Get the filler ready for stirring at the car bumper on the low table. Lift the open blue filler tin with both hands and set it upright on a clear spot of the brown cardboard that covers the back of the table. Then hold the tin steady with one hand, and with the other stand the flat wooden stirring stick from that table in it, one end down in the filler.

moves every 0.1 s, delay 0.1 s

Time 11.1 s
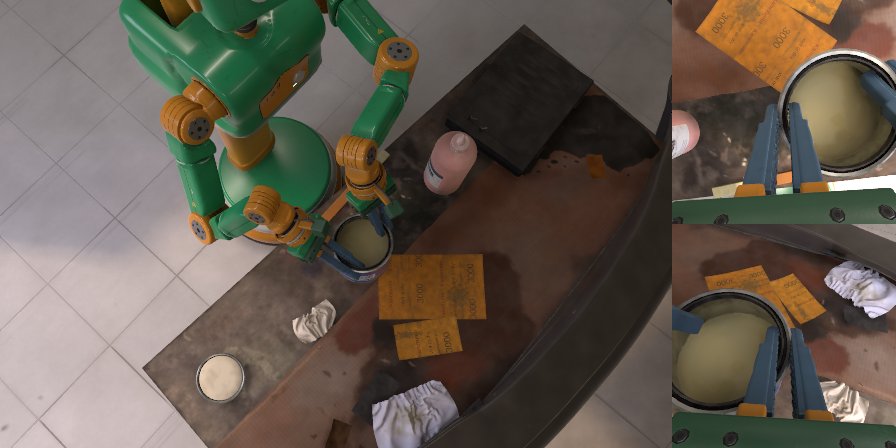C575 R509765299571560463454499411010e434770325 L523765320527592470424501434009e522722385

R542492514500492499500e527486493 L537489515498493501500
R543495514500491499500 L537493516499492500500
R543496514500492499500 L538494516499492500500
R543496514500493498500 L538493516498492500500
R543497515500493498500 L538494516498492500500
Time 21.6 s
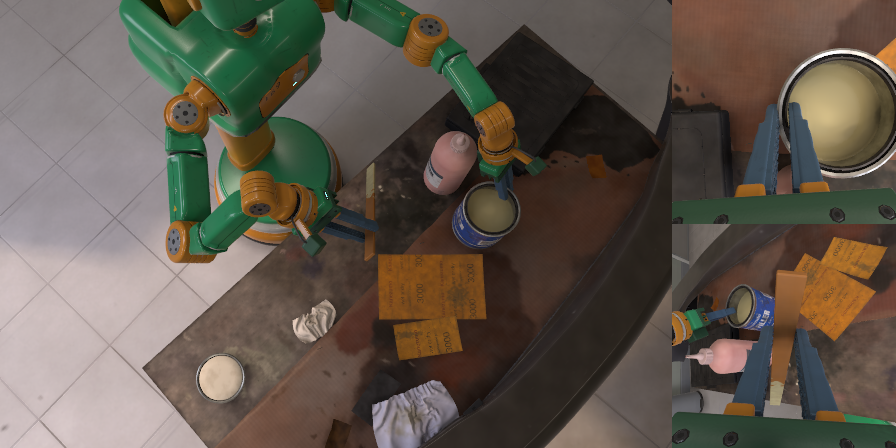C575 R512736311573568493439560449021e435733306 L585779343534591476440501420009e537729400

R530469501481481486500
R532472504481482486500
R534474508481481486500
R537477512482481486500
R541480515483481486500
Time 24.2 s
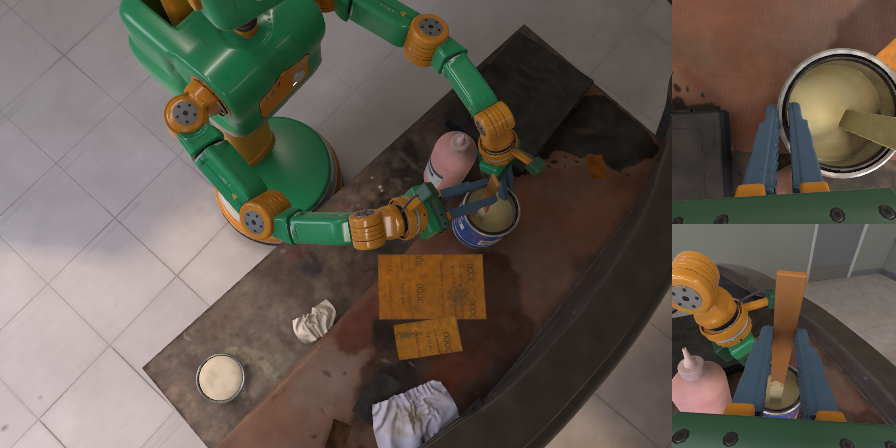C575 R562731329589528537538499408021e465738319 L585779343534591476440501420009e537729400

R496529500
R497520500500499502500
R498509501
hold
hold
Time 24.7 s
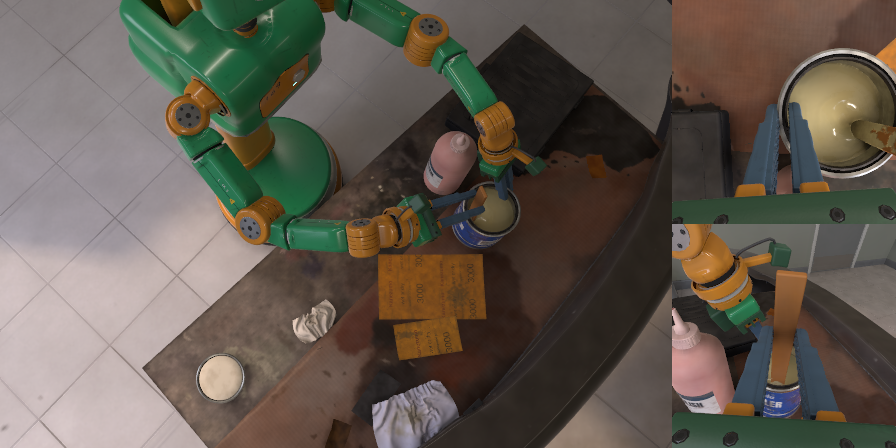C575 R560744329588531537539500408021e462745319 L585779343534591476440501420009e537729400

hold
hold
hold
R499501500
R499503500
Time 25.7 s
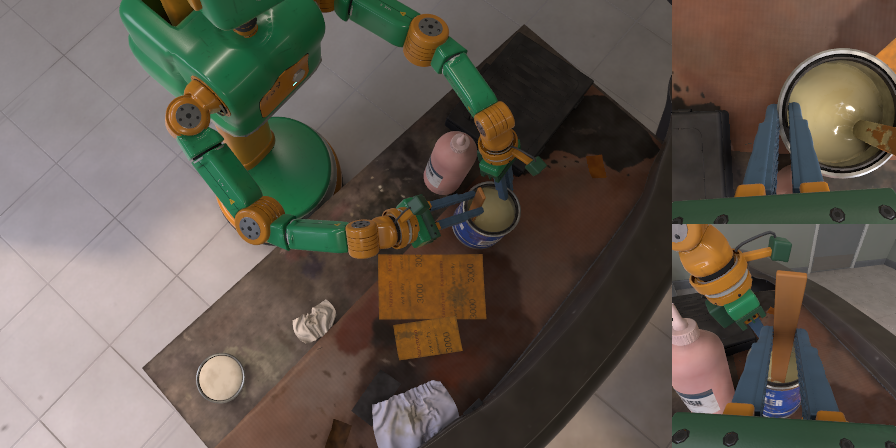C575 R560746329588530537539500408021e461746319 L585779343534591476440501420009e537729400

R500500500
hold
hold
hold
hold
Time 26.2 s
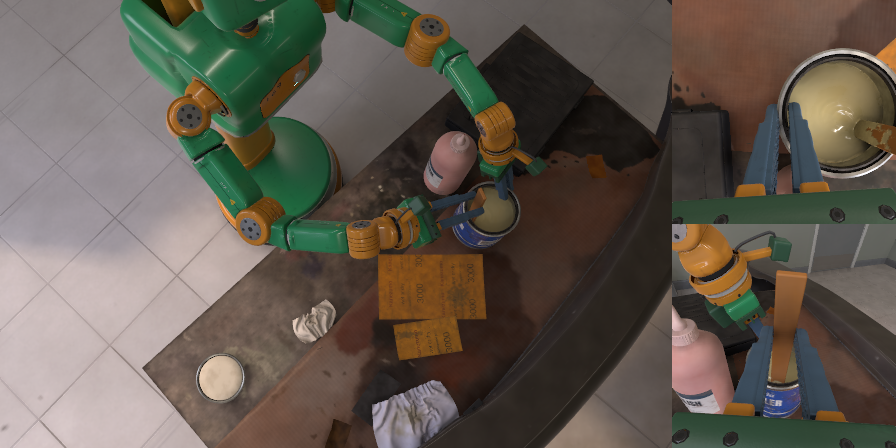C575 R561746329588530537539501408021e461746319 L585779343533591476440501420009e537728400

R499500501499500500525 L498499501
L498500501
hold
hold
hold
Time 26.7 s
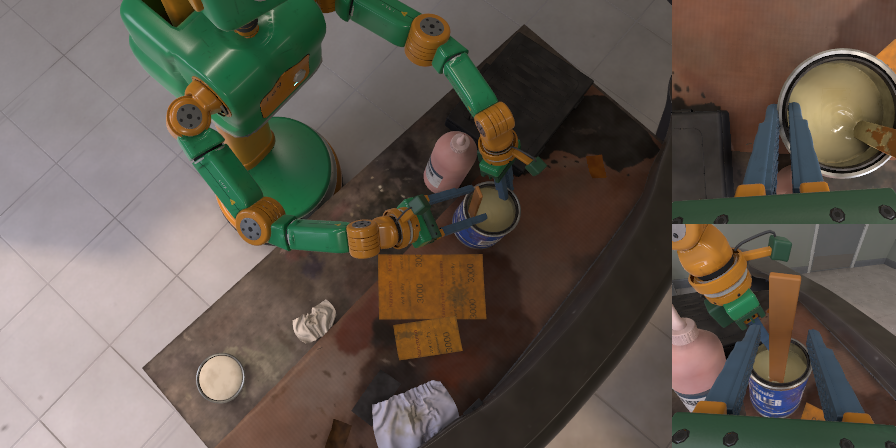C575 R561746329588531537539500408046e461746319 L585779343534591476440501420009e537729401

hold
hold
R498500501
R497500501
hold
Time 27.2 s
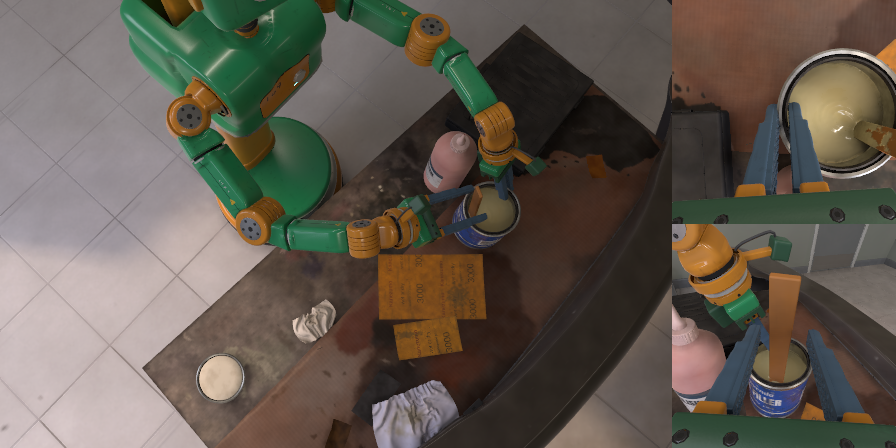C575 R561746329588531537539500408046e461746319 L585779343534591476440501420009e537729401

hold
hold
L498498501500500500500
hold
hold
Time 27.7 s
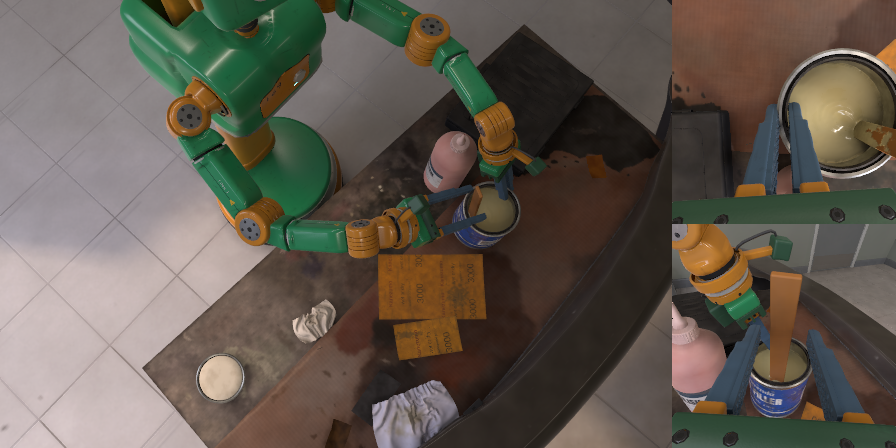C575 R560746329588531537539500408046e461746319 L585779343534591476440501420009e537728401

hold
L497497502500500500500
hold
hold
hold
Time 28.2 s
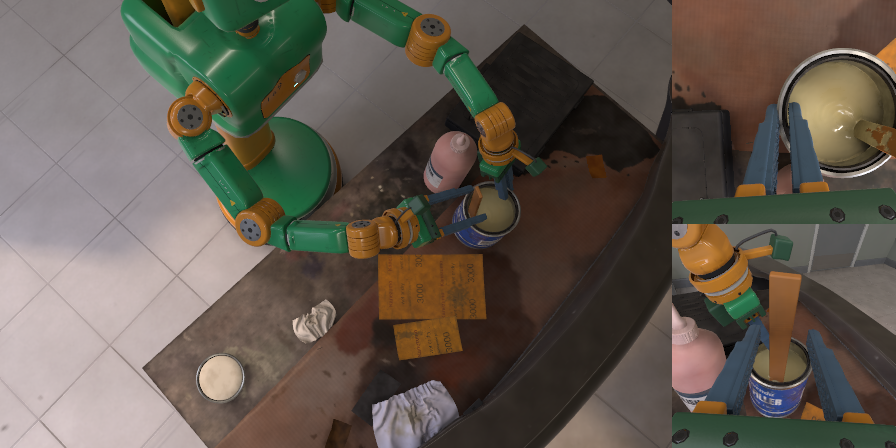C575 R560746329588531537539500408046e461746319 L585779343533591477439502420008e537728401

R490497498 L498500501499500499529
R481493495
R473491491 L498500501500500500500
R468490488
R465488486
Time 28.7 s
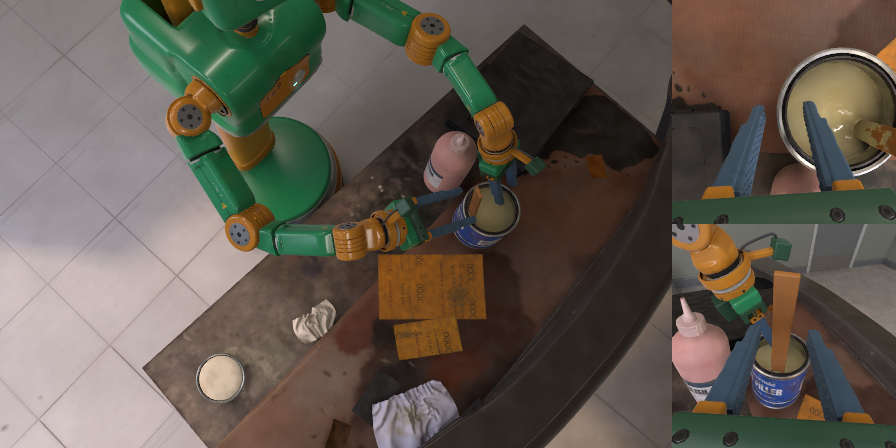C575 R553743326588531536538500407046e455747316 L585779343534591476439502420038e537728401

R463487485 L498498502
R462486483 L498489502
R463487483 L497477504499500500500
R471490487 L497465508
R481493492 L499458514
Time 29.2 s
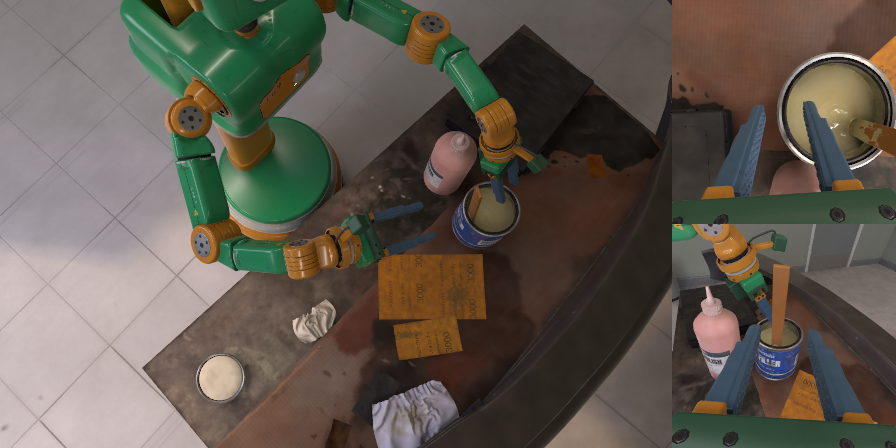C575 R534737316588530536538500407046e440746310 L584774343534591476439501420038e537726401

R490496497 L504457524
L507460531
L507468528
L505478521501500500500
L502489511
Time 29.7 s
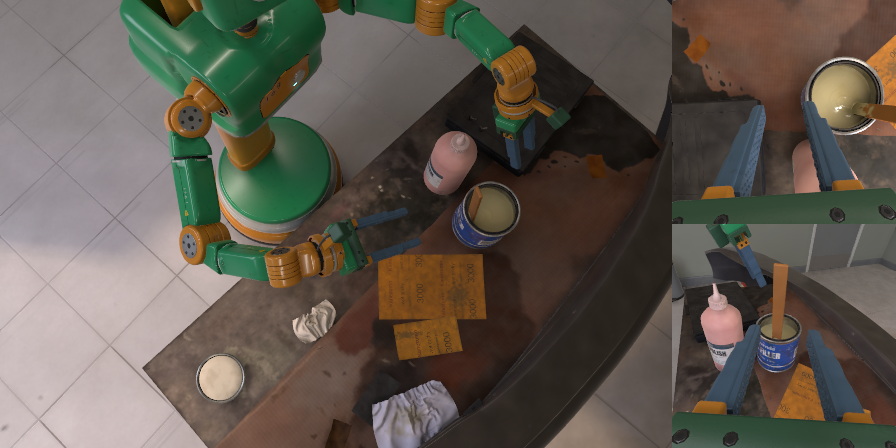C575 R529735314588531536538500408046e437745309 L587752355534591475440500420038e540716409

L500496504
hold
hold
R499500501
hold
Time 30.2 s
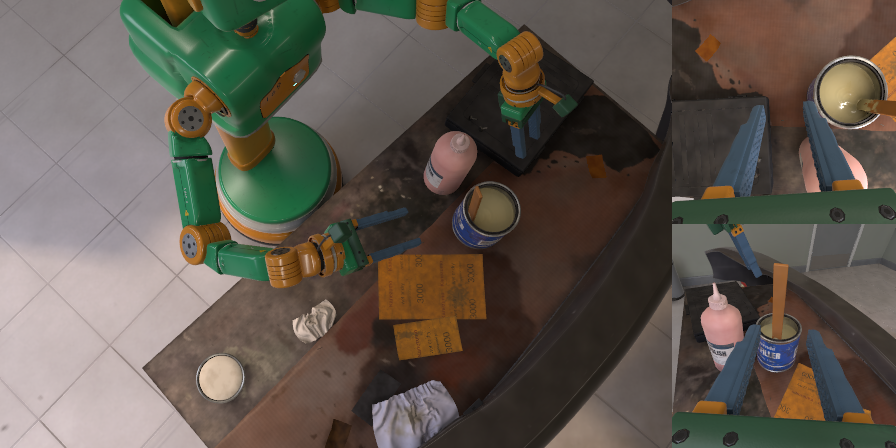C575 R529735314588531536538500408046e437745309 L588749357533591476440501420038e540715410

L498500501
hold
hold
hold
hold
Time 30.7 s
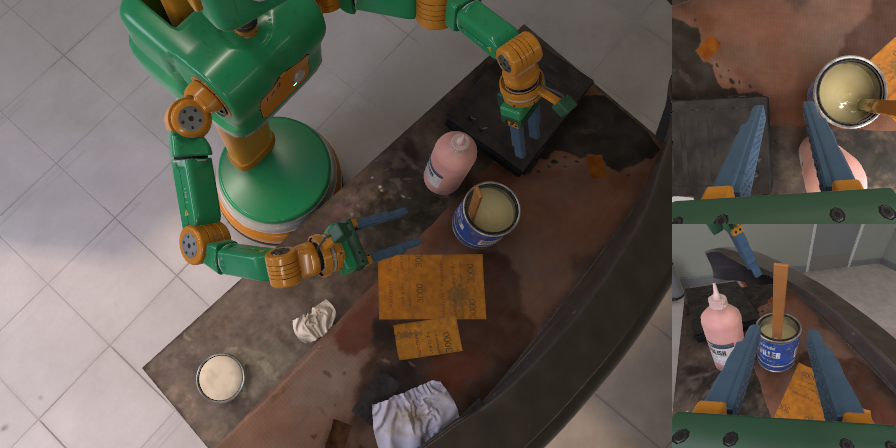C575 R529735314588531536538500408046e437745309 L587749357534591476440501420038e540715410

hold
hold
hold
hold
hold
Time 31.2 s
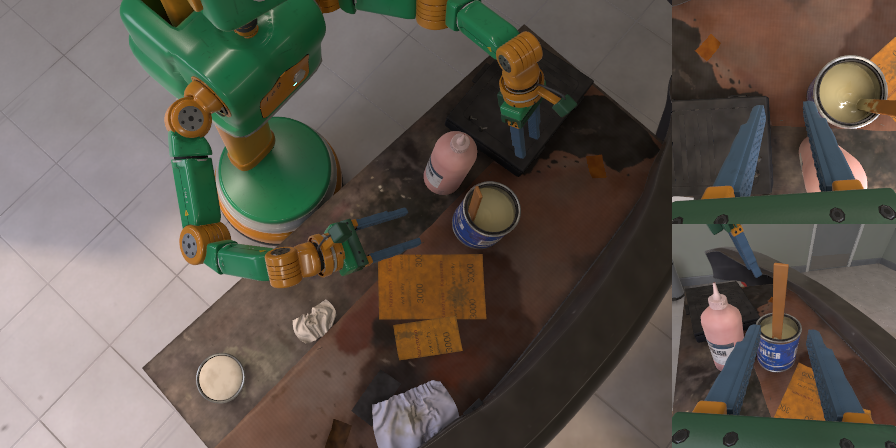C575 R529735314588531536538500408046e437745309 L587749357534591476440501420038e540715410

hold
hold
hold
hold
hold
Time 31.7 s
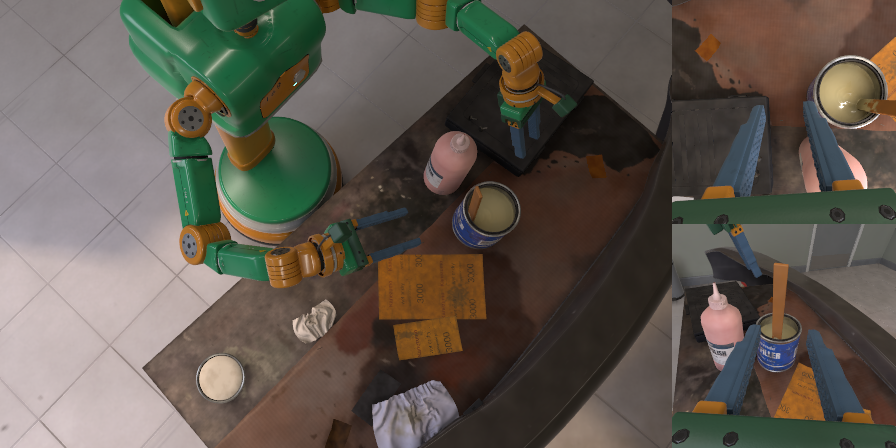C575 R529735314588531536538500408046e437745309 L587749357534591476440501420038e540715410

hold
hold
hold
hold
hold
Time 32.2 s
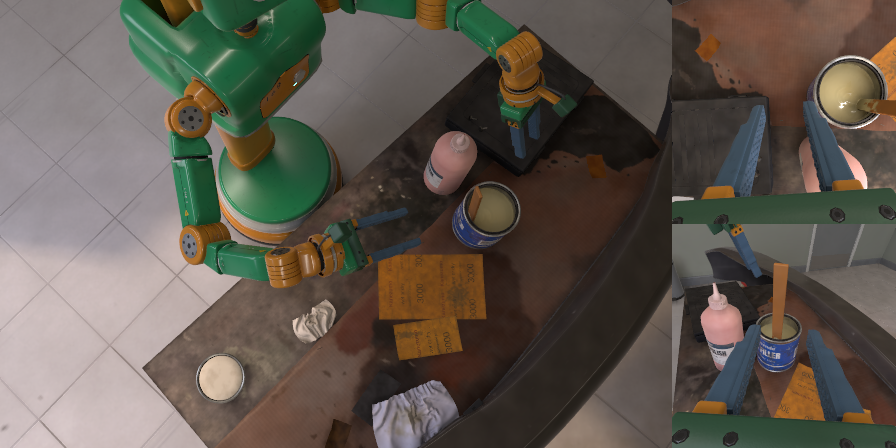C575 R529735314588531536538500408046e437745309 L587749357534591476440501420038e540715410

done
